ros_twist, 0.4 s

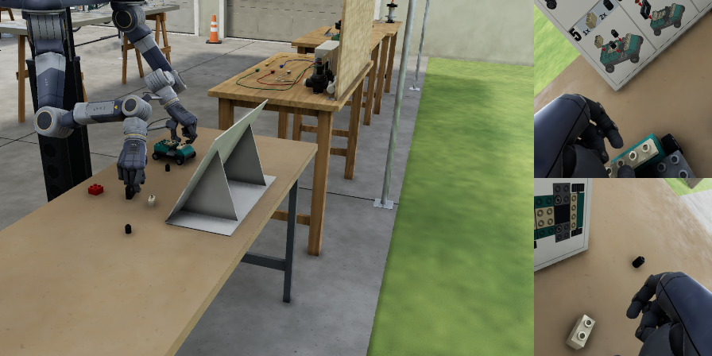R 532 -376 49, 0 0 -100, 45 -89 0, 25, tips 17 19 106, 16 75 107, 7 43 74, -10 40 66, -21 39 59. L 460 -23 64, 1 -3 -100, -100 3 -1, 9, tips 18 -30 106, 18 -65 108, 6 -43 69, -10 -42 60, -22 -40 54. Base. Camera 1379 -1465 684, -35 85 -40, 92 40 4

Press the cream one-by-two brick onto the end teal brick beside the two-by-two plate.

right_twist: {linear: {x: 0.000, y: 0.000, z: 0.000}, angular: {x: 0.00, y: 0.00, z: 0.00}}
right_gripper: {position: 0.025}
right_thumb: {thumb_x: 0.000, thumb_y: 0.000, thumb_z: 0.000}
right_index: {index_x: 0.000, index_y: 0.000, index_z: 0.000}
right_middle: {middle_x: 0.000, middle_y: 0.000, middle_z: 0.000}
right_ring: {ring_x: 0.000, ring_y: 0.000, ring_z: 0.000}
right_little: {little_x: 0.000, little_y: 0.000, little_z: 0.000}
left_twist: {linear: {x: -0.001, y: 0.003, z: 0.002}, angular: {x: 0.05, y: 0.01, z: 0.04}}
left_gripper: {position: 0.004}
left_thumb: {thumb_x: 0.000, thumb_y: -0.010, thumb_z: 0.000}
left_index: {index_x: 0.003, index_y: 0.014, index_z: 0.000}
left_middle: {middle_x: 0.000, middle_y: 0.001, middle_z: 0.009}
left_ring: {ring_x: 0.000, ring_y: 0.000, ring_z: 0.007}
left_little: {little_x: 0.000, little_y: 0.000, little_z: 0.007}
cmd_vel: {linear: {x: 0.000, y: 0.000}, angular: {z: 0.000}}
